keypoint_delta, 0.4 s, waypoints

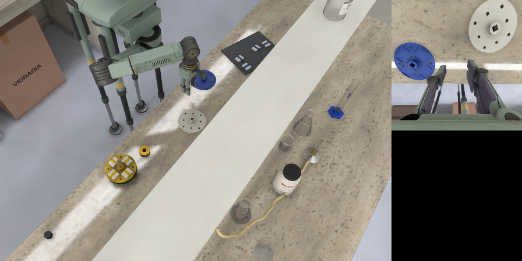R -5 1227 977, -1 100 -1, -58 -1 -81, 45. Base. Camera 2219, 2 86 52, 100 -2 0

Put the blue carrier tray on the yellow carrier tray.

R565522615501499502503500501 B500500500
